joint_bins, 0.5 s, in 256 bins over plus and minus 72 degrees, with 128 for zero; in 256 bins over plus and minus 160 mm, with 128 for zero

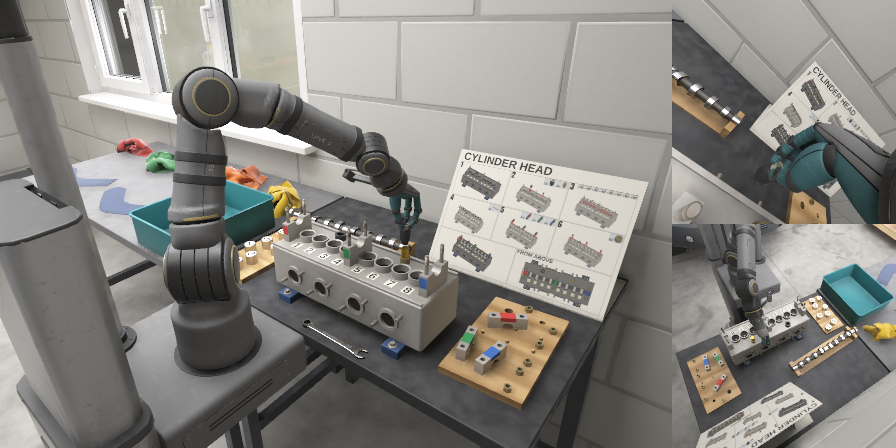R joints -46 16 -65 116 46 25 -42, 503 -85 968, 1 -1 -100, 99 -14 1, 4, tips 13 32 104, 21 48 105, 5 50 105. Torso joints 522. Base. Camera -276 -609 1433, 66 61 -44, 66 -75 -5

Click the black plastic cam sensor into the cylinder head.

41 128 62 138 106 131 158 0 128 128 128 128 128 128 128 128 128 128 128 128 128
